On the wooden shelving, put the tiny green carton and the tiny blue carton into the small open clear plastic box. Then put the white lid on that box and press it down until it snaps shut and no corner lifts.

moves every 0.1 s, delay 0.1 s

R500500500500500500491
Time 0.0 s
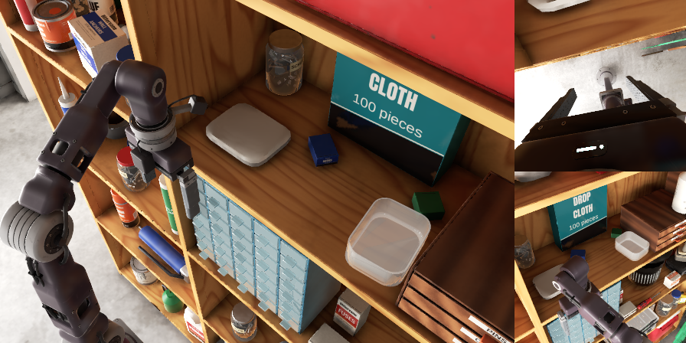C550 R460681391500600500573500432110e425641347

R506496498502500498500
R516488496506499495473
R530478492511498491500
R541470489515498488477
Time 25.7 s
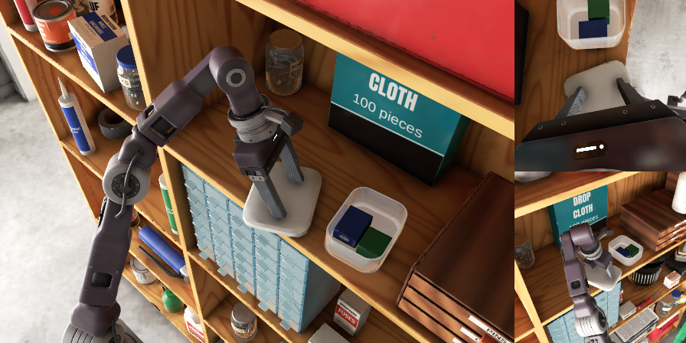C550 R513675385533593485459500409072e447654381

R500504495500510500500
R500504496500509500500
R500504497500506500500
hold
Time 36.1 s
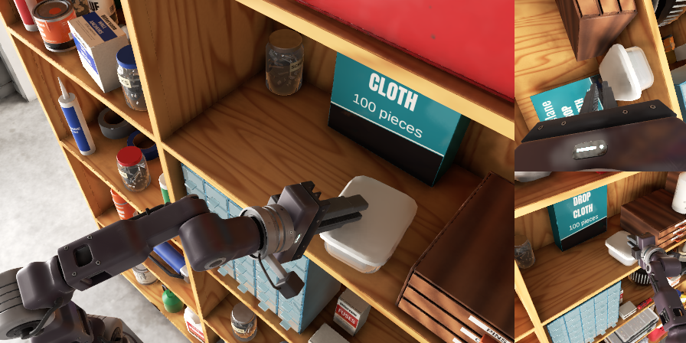C550 R536652363580537547468593481023e423643320

R473492485
R485496492
hold
hold
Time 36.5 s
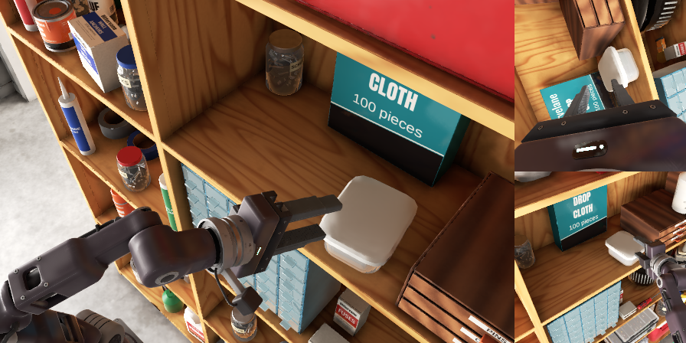C550 R525648356581537546468593481050e414646314

hold
hold
hold
hold
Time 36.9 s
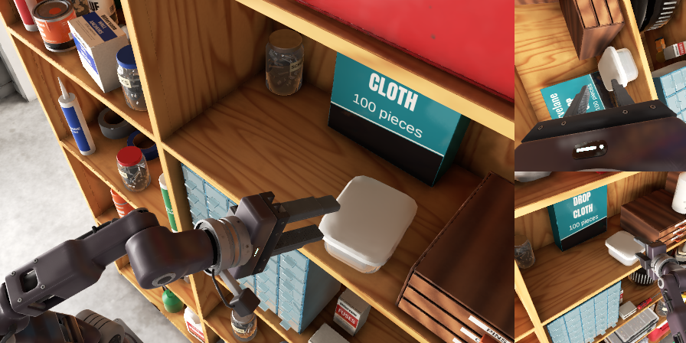C550 R525648356580537547468593481050e413646314

hold
hold
hold
hold
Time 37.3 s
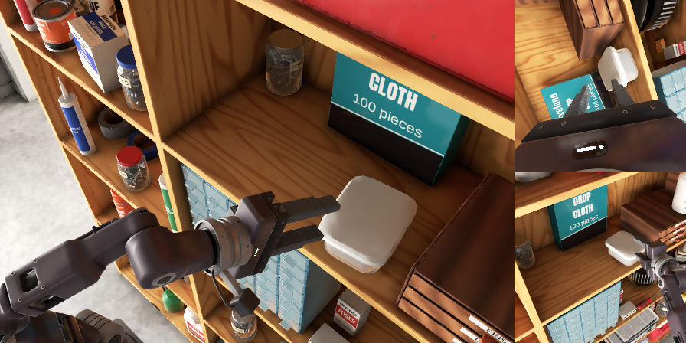C550 R525648356580537547468593481050e414646314

done
